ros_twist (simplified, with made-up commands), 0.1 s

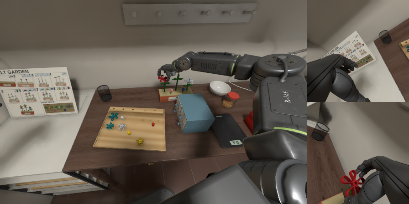R 651 -293 209, 19 8 -98, 91 37 20, 51, tips 13 7 105, 20 72 105, 5 71 105, -9 34 51, -18 34 46. L 459 336 353, 0 0 -100, -100 0 0, 81, tips 13 10 103, 18 -89 104, 3 -90 105, -11 -90 102, -24 -88 86. Base. Head -21 46. Camera 129 -28 598, 65 -25 -72, -35 -93 0

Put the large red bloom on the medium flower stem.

right_twist: {linear: {x: 0.063, y: -0.083, z: 0.025}, angular: {x: 0.01, y: -0.04, z: -0.01}}
right_gripper: {position: 0.036}
right_thumb: {thumb_x: 0.000, thumb_y: 0.000, thumb_z: 0.000}
right_index: {index_x: -0.009, index_y: -0.009, index_z: 0.000}
right_middle: {middle_x: 0.000, middle_y: 0.000, middle_z: 0.000}
right_ring: {ring_x: 0.000, ring_y: 0.000, ring_z: 0.000}
right_little: {little_x: 0.000, little_y: 0.000, little_z: 0.000}
left_twist: {linear: {x: 0.000, y: 0.000, z: 0.000}, angular: {x: 0.00, y: 0.00, z: 0.00}}
left_gripper: {position: 0.081}
left_thumb: {thumb_x: 0.000, thumb_y: 0.000, thumb_z: 0.000}
left_index: {index_x: 0.000, index_y: 0.000, index_z: 0.000}
left_middle: {middle_x: 0.000, middle_y: 0.000, middle_z: 0.000}
left_ring: {ring_x: 0.000, ring_y: 0.000, ring_z: 0.000}
left_little: {little_x: 0.000, little_y: 0.000, little_z: 0.000}
cmd_vel: {linear: {x: 0.000, y: 0.000}, angular: {z: 0.00}}
head: {pan: 0.00, tilt: 0.00}
